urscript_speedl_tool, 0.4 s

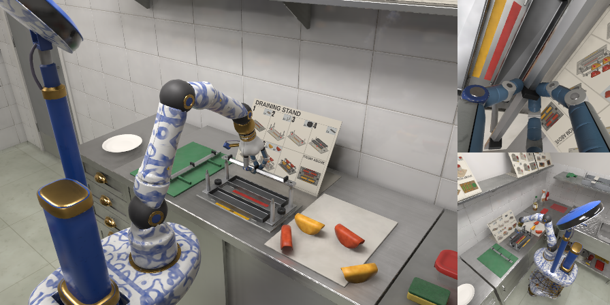R 78 787 1352, 23 95 21, 64 -31 71, 14, tips 0 -24 146, 10 6 146, -8 6 147. Base. Camera 1816, -2 47 88, 100 4 0

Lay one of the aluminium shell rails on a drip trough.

speedl(in_tool([0.001, -0.008, 0.020, 0.00, 0.00, 0.00]), a=5)
rq_move(235)
set_thumb([0.000, 0.000, 0.000])
set_index([0.000, 0.000, 0.000])
set_middle([0.000, 0.000, 0.000])
set_base([0.000, 0.000, 0.000])
